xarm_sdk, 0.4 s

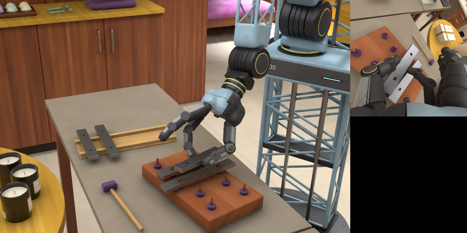R 711 -3 123, 75 -8 -65, 31 -84 45, 100, tips 0 -33 175, 30 90 178, 0 90 178, -30 4 174. Camera 1542 512 682, -74 -52 -43, -57 82 0
arm.set_servo_cartesian([710.8, -2.6, 123.4, 145.1, -37.4, 43.0])
arm.set_gripper_position(557)
arm.move_thumb(0.0, -32.8, 175.4)
arm.move_index(30.3, 90.3, 178.2)
arm.move_middle(0.0, 90.3, 178.2)
arm.move_ring(-30.3, 3.5, 173.5)

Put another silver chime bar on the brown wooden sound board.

arm.set_servo_cartesian([725.8, 44.5, 108.8, 145.2, -37.4, 36.5])
arm.set_gripper_position(476)
arm.move_thumb(0.0, -18.4, 171.3)
arm.move_index(30.3, 90.1, 178.2)
arm.move_middle(0.0, 90.1, 178.2)
arm.move_ring(-30.3, -12.6, 164.3)
